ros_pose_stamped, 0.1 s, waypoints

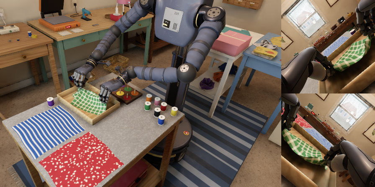R 614 -219 842, 47 15 -87, 83 27 49, 0, tips 15 45 122, 21 57 125, 4 57 124, -12 53 121, -27 55 109. L 597 -44 843, 48 -5 -87, -87 11 -49, 0, tips 16 -34 124, 24 -48 125, 5 -48 126, -13 -47 122, -28 -48 110. Base. Camera 1101 669 1525, -61 -53 -59, -69 72 7
right_pose: {position: {x: 0.6144, y: -0.2191, z: 0.8423}, orientation: {x: 0.567, y: 0.783, z: 0.204, w: 0.151}}
right_gripper: {position: 0.0000}
right_thumb: {thumb_x: 0.0153, thumb_y: 0.0447, thumb_z: 0.1224}
right_index: {index_x: 0.0214, index_y: 0.0566, index_z: 0.1251}
right_middle: {middle_x: 0.0044, middle_y: 0.0565, middle_z: 0.1244}
right_ring: {ring_x: -0.0124, ring_y: 0.0529, ring_z: 0.1213}
right_little: {little_x: -0.0272, little_y: 0.0548, little_z: 0.1093}
left_pose: {position: {x: 0.5975, y: -0.0439, z: 0.8425}, orientation: {x: -0.639, y: 0.727, z: -0.185, w: 0.171}}
left_gripper: {position: 0.0000}
left_thumb: {thumb_x: 0.0160, thumb_y: -0.0337, thumb_z: 0.1244}
left_index: {index_x: 0.0236, index_y: -0.0476, index_z: 0.1248}
left_middle: {middle_x: 0.0049, middle_y: -0.0484, middle_z: 0.1264}
left_ring: {ring_x: -0.0126, ring_y: -0.0471, ring_z: 0.1222}
left_little: {little_x: -0.0281, little_y: -0.0485, little_z: 0.1097}
base: {forward: 0.0000, left: 0.0000, turn_left: 0.000}

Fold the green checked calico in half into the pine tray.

right_pose: {position: {x: 0.5982, y: -0.2195, z: 0.8254}, orientation: {x: 0.573, y: 0.782, z: 0.192, w: 0.152}}
right_thumb: {thumb_x: 0.0170, thumb_y: 0.0581, thumb_z: 0.1164}
right_index: {index_x: 0.0205, index_y: 0.0468, index_z: 0.1212}
right_middle: {middle_x: 0.0039, middle_y: 0.0540, middle_z: 0.1232}
right_ring: {ring_x: -0.0124, ring_y: 0.0528, ring_z: 0.1213}
right_little: {little_x: -0.0273, little_y: 0.0547, little_z: 0.1093}
left_pose: {position: {x: 0.5817, y: -0.0445, z: 0.8256}, orientation: {x: -0.641, y: 0.725, z: -0.183, w: 0.176}}
left_thumb: {thumb_x: 0.0167, thumb_y: -0.0551, thumb_z: 0.1168}
left_index: {index_x: 0.0197, index_y: -0.0369, index_z: 0.1202}
left_middle: {middle_x: 0.0050, middle_y: -0.0406, middle_z: 0.1224}
left_ring: {ring_x: -0.0126, ring_y: -0.0473, ring_z: 0.1220}
left_little: {little_x: -0.0280, little_y: -0.0485, little_z: 0.1097}
base: {forward: 0.0000, left: 0.0000, turn_left: 0.001}
